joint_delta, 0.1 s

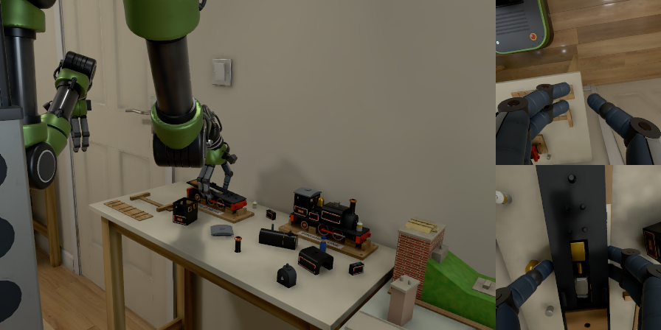R joints -41 30 66 -28 -67 -135, 575 145 58, -1 -3 -100, -100 0 1, 58, tips 0 -38 146, 12 38 147, -12 37 147. L joints 38 -11 142 -24 -97 -152, 294 440 192, 0 -1 -100, 24 97 -1, 20, tips 0 19 146, 12 -18 147, -12 -18 147. Torso joints 634. Base. Camera -269 -682 452, 74 62 -25, 65 -76 4

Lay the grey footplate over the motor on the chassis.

R500498503500499500504t500496500i500504500m500504500 L500500500500500500501t500500500i500500500m500500500 B500500500
